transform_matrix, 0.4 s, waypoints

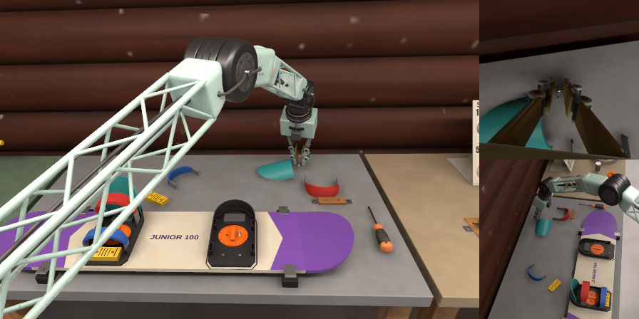R 1073 -541 28, 32 -11 -94, -30 -95 1, 19. Camera -93 -367 717, 86 5 -51, 4 -100 -3
matrix: 0.897 -0.301 0.323 1.073 -0.281 -0.954 -0.107 -0.541 0.340 0.005 -0.940 0.028; gripper: 0.019

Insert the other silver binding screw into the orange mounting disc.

matrix: 0.897 -0.301 0.324 1.073 -0.281 -0.954 -0.108 -0.542 0.341 0.006 -0.940 0.028; gripper: 0.000
